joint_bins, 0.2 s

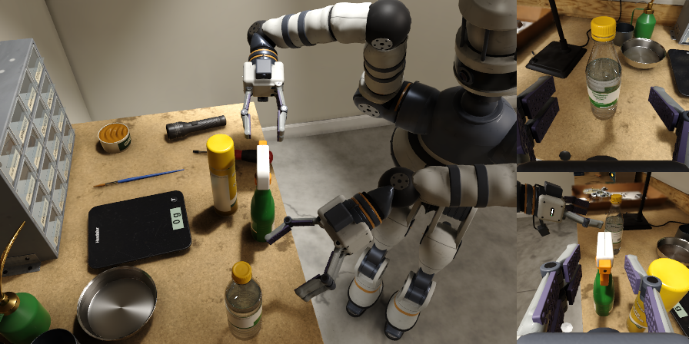R joints 169 -9 -73 119 90 -107 -125, 376 -329 237, 78 54 -33, 57 -82 0, 52. L joints 141 -1 64 78 -115 -36 79, 576 -151 170, 79 -45 -41, -50 -87 0, 104. Torso joints 414. Camera 902 18 811, -55 -38 -74, -56 83 0

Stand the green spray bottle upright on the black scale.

122 123 141 129 140 134 127 111 128 128 128 128 128 128 128 221 128
